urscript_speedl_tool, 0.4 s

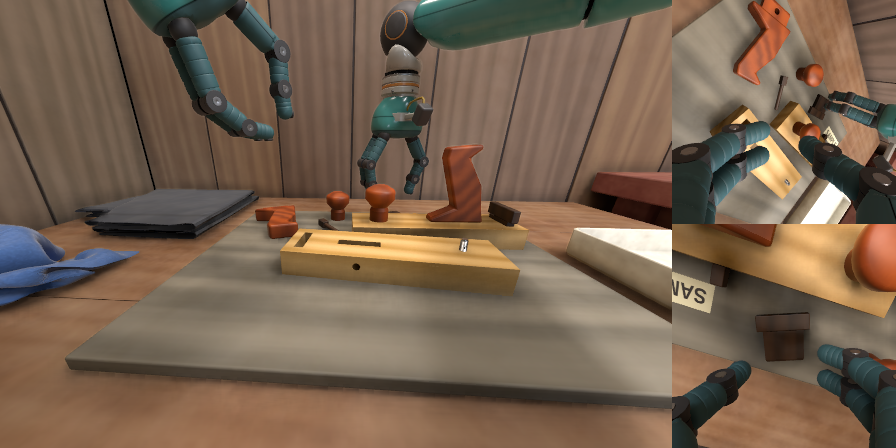R 104 82 429, 0 100 0, -95 0 -30, 54, tips 0 -36 145, 12 35 146, -12 35 146. L -74 -25 281, 40 82 40, 58 -57 58, 23, tips 0 21 146, 12 -19 147, -12 -19 147. Base. Head -5 20. Camera 155, 0 34 94, 100 0 0

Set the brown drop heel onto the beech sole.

speedl(in_tool([0.000, 0.002, 0.068, -0.02, -0.01, 0.00]), a=5) # right
rq_move(145) # right
set_thumb([0.000, 0.000, 0.000]) # right
set_index([0.000, 0.000, 0.000]) # right
set_middle([0.000, 0.000, 0.000]) # right
speedl(in_tool([0.000, 0.000, 0.000, 0.00, 0.00, 0.00]), a=5) # left
rq_move(208) # left
set_thumb([0.000, 0.000, 0.000]) # left
set_index([0.000, 0.000, 0.000]) # left
set_middle([0.000, 0.000, 0.000]) # left
set_base([0.000, 0.000, 0.000])
set_head([0.00, 0.00])
